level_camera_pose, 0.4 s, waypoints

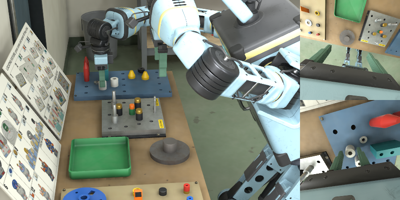R -185 822 1727, 0 100 0, -9 0 100, 42. L 28 574 1320, 0 100 0, -9 0 100, 110. Base. Camera 855, 0 46 89, 100 0 0
R454706682500600500491500600042 L507644580500600500491500600110 B500500500

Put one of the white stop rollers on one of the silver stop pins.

R454708682 L507643580
